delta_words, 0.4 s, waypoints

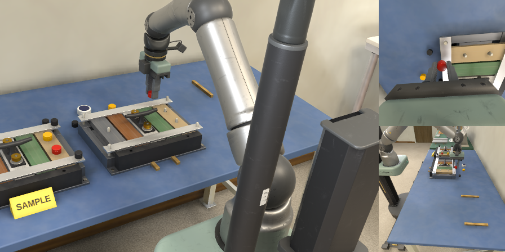R -36 722 1359, -1 100 1, 56 1 -83, 24. Base. Camera 1592, 6 52 85, 99 -11 0

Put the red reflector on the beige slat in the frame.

R right 61 up 10 near 76 tipaway 0 close 13 B500500500
